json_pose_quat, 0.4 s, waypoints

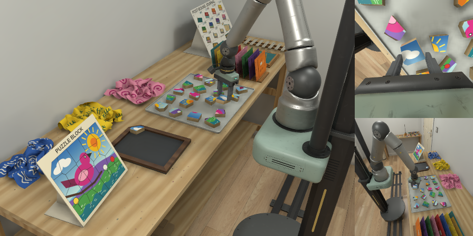R 387 -155 869, 0 0 -100, 92 -40 0, 53. Base. Camera -132 1209 1651, 41 -74 -53, -87 -49 1
{"arm": {"position": [0.387, -0.155, 0.869], "rotation": [0.000, 0.836, 0.549, 0.003], "gripper": 0.053}, "base": [0.000, 0.000, 0.000]}

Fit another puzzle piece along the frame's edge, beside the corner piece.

{"arm": {"position": [0.424, -0.079, 0.871], "rotation": [0.002, 0.961, 0.277, 0.002], "gripper": 0.049}}
